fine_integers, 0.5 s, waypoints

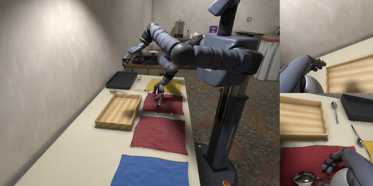R 361 -153 852, 6 37 -93, 60 -76 -26, 28, tips 15 26 124, 24 68 125, 6 68 126, -10 40 66, -21 39 60. L 547 -71 1130, 0 0 -100, -100 0 0, 96, tips 15 12 123, 21 -106 124, 4 -106 125, -13 -107 122, -28 -104 102. Base. Camera 685 865 1409, -16 -88 -44, -98 18 -1
36121,-15316,85171,-26560,-8692,-2505,2752,1486,2568,12438,2399,6844,12519,615,6797,12555,-963,4010,6604,-2095,3904,5953,54737,-7149,113040,22217,-22207,-9,9600,1507,1198,12309,2108,-10568,12422,399,-10623,12529,-1253,-10687,12156,-2814,-10440,10221,0,0,0

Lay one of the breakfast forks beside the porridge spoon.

36472,-18939,86171,-26168,-10401,-2200,2152,1536,3068,12338,2349,6644,12519,615,6497,12455,-966,4011,6586,-2068,3908,5958,54726,-7143,112983,22221,-22207,-6,9600,1507,1198,12309,2108,-10568,12423,399,-10623,12529,-1253,-10687,12156,-2814,-10440,10220,0,0,0
